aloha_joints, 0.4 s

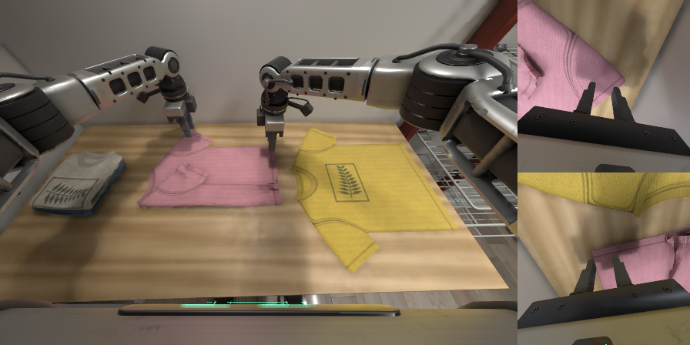R joints 86 9 -104 62 -87 76 -39, 529 -39 866, -1 0 -100, -100 -2 1, 30. L joints 77 25 -85 50 82 -83 -64, 588 232 866, -1 0 -100, 100 2 -1, 30. Torso joints 420. Base. Head 0 54. Camera 113 0 1283, 58 0 -81, 0 -100 0
[1.353, 0.445, -1.484, 0.869, 1.429, -1.444, -1.125, 0.27, 1.493, 0.157, -1.807, 1.076, -1.515, 1.319, -0.674, 0.28, 0.420, 0.000, 0.000, 0.000, 0.002, 0.949]

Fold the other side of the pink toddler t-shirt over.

[1.349, 0.427, -1.483, 0.835, 1.425, -1.434, -1.142, 0.27, 1.488, 0.155, -1.811, 1.071, -1.524, 1.307, -0.674, 0.28, 0.420, 0.000, 0.000, 0.000, 0.002, 0.949]
